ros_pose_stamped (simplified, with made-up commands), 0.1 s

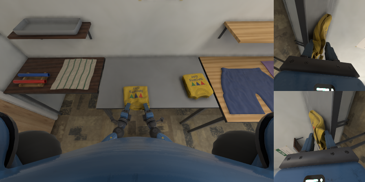R 404 -67 39, 93 22 -31, -30 -7 -95, 37. L 406 65 39, 92 -23 -31, 30 -7 95, 40. Base. Head 0 60. Camera 97 0 821, 50 0 -87, 0 -100 0
right_pose: {position: {x: 0.4044, y: -0.0673, z: 0.0390}, orientation: {x: -0.635, y: 0.501, z: -0.364, w: 0.461}}
right_gripper: {position: 0.0371}
left_pose: {position: {x: 0.4059, y: 0.0655, z: 0.0388}, orientation: {x: 0.637, y: 0.499, z: 0.361, w: 0.464}}
left_gripper: {position: 0.0401}
base: {forward: 0.0000, left: 0.0000, turn_left: 0.000}
head: {pan: 0.000, tilt: 1.047}

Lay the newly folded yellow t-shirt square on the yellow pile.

right_pose: {position: {x: 0.4045, y: -0.0672, z: 0.0391}, orientation: {x: -0.635, y: 0.501, z: -0.365, w: 0.461}}
left_gripper: {position: 0.0371}
